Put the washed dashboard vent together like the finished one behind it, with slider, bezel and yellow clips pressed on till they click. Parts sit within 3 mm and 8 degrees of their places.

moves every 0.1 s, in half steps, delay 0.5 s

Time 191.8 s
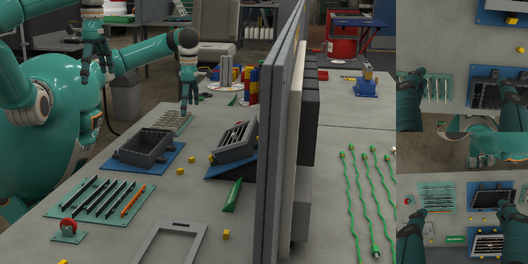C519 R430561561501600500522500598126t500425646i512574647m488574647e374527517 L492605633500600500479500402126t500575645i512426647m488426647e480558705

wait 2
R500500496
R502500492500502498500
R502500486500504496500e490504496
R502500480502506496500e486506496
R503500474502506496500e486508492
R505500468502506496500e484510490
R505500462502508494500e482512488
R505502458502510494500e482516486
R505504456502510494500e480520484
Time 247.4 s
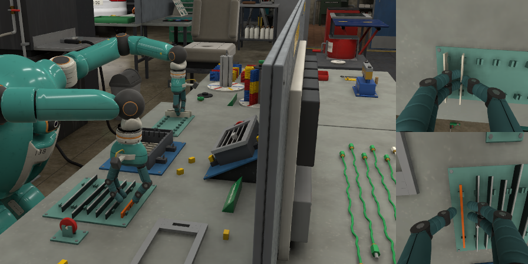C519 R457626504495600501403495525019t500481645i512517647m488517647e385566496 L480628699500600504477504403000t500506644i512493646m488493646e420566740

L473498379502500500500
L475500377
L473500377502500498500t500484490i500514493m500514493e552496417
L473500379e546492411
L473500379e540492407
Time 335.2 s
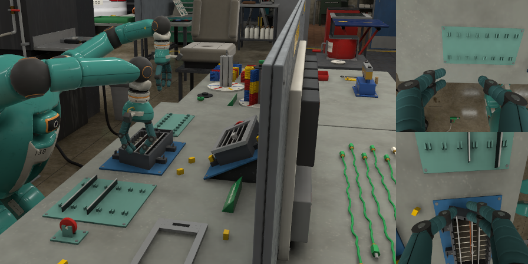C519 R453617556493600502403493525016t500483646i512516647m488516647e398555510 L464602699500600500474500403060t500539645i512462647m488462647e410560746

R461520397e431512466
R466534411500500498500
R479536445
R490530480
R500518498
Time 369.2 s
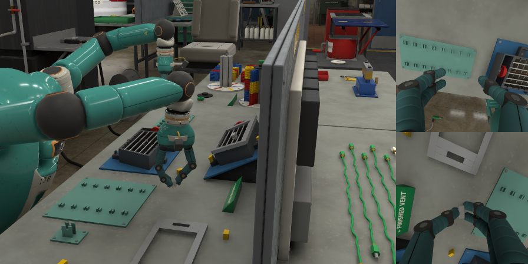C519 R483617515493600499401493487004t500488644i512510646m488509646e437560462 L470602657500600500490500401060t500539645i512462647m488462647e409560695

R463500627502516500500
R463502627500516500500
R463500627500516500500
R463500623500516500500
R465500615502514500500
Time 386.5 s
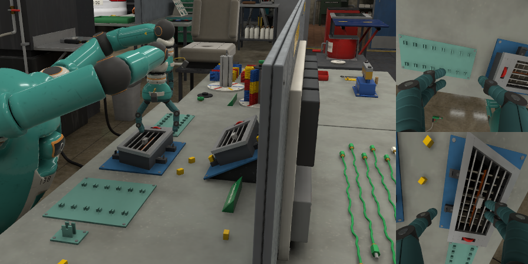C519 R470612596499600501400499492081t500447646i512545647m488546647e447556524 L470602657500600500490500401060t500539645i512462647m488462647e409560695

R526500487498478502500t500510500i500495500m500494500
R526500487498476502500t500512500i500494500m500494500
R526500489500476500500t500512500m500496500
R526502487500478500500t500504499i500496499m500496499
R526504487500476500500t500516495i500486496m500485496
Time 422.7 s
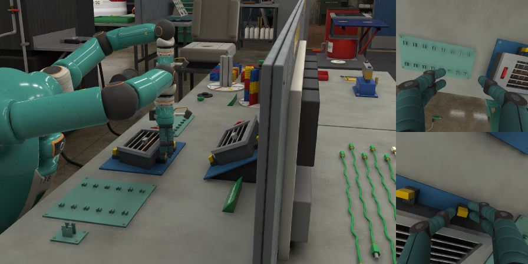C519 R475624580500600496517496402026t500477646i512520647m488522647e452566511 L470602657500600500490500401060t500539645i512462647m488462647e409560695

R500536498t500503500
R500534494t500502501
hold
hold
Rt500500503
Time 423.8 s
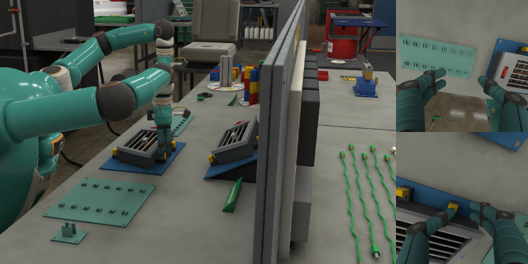C519 R474623574501600500514500401026t500479644i512521647m488522647e452566503 L470602658500600500490500401060t500539645i512462647m488462647e409560695

R494406508t500506500
R490398514t500509500
R483402526500500500500t500506500
R471416543502500500500
R459436559
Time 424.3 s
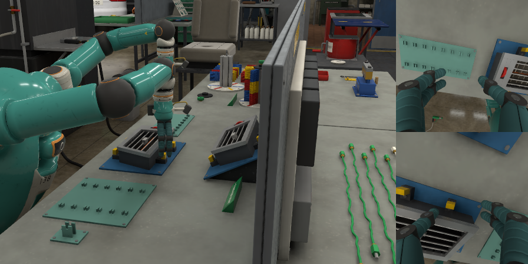C519 R475616573500600498513498401088t500441645i512546647m488546647e451561504 L470602657500600500490500401060t500539645i512462647m488462647e409560695

R450464573
R446488579
R452504567502500500500
R467508545
R483504522
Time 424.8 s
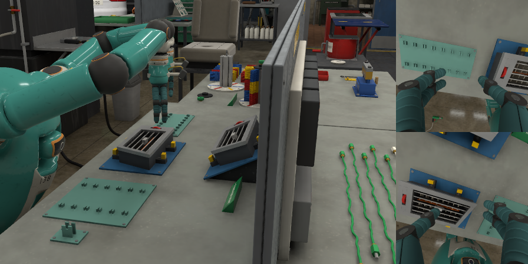C519 R469591581500600499513499401080t500450646i512548647m488548647e446549514 L470602657500600500490500401060t500539645i512462647m488462647e409560695

hold
hold
hold
hold
hold
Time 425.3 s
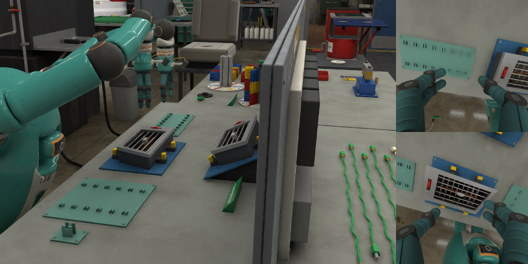C519 R457589597500600499514499401080t500450646i512548647m488548647e443547527 L470602657500600500490500401060t500539645i512462647m488462647e409560695

hold
hold
hold
hold
hold
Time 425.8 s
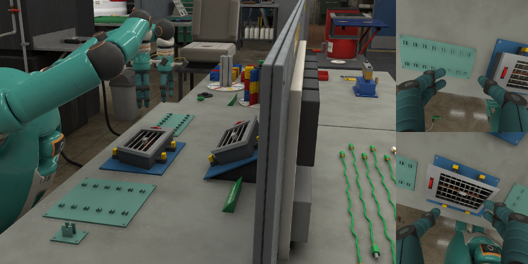C519 R457588598500600500514500401080t500450646i512548647m488548647e443547527 L470602657500600500490500401060t500539645i512462647m488462647e409560695

hold
hold
hold
hold
hold
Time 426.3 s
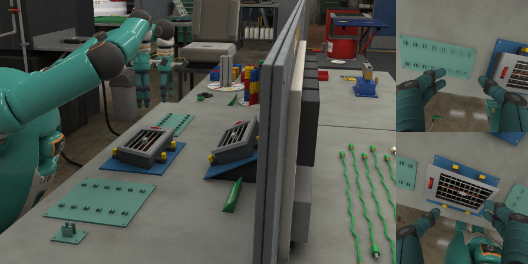C519 R457589598500600500514500401080t500450646i512548647m488548647e443547527 L470602657500600500490500401060t500539645i512462647m488462647e409560695

done
